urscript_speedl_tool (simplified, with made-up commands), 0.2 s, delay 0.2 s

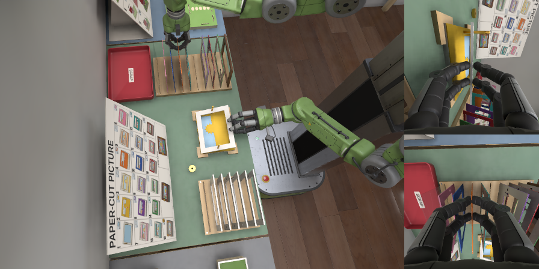R -55 805 664, 0 100 1, 99 0 14, 0, tips 18 -5 146, 18 6 146, -18 6 146, -18 -5 145. L 154 886 364, -95 30 -13, -29 -95 -4, 4, tips 18 10 145, 18 -10 146, -18 -10 146, -18 10 145. Base. Camera 941, 4 94 34, 100 -5 0

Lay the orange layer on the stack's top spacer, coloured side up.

right: speedl(in_tool([0.000, 0.000, 0.000, 0.00, 0.00, 0.00]), a=5)
right: rq_move(255)
right: set_thumb([0.000, 0.000, 0.000])
right: set_index([0.000, 0.000, 0.000])
right: set_middle([0.000, 0.000, 0.000])
right: set_ring([0.000, 0.000, 0.000])
left: speedl(in_tool([0.000, 0.000, 0.000, 0.00, 0.00, 0.00]), a=5)
left: rq_move(238)
left: set_thumb([0.000, 0.006, 0.001])
left: set_index([0.000, 0.000, 0.000])
left: set_middle([0.000, -0.005, 0.003])
left: set_ring([0.000, 0.006, 0.000])
set_base([0.000, 0.000, 0.00])
